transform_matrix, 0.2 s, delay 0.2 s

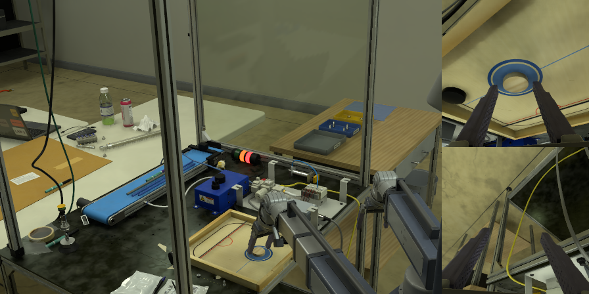R 364 -574 24, 27 -34 -90, 79 61 0, 80. L 606 -252 27, 40 -22 -89, 49 87 0, 54. Camera -259 1033 1032, 57 -73 -39, -80 -60 -5
right matrix: -0.552 0.790 0.268 0.364 0.712 0.613 -0.341 -0.574 -0.434 0.003 -0.901 0.024; gripper: 0.080
left matrix: -0.774 0.490 0.400 0.606 0.436 0.872 -0.224 -0.252 -0.459 0.001 -0.889 0.027; gripper: 0.054

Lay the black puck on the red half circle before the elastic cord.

right matrix: -0.552 0.790 0.268 0.364 0.712 0.613 -0.342 -0.574 -0.434 0.002 -0.901 0.024
left matrix: -0.654 0.629 0.421 0.592 0.528 0.778 -0.342 -0.291 -0.542 -0.001 -0.840 0.039
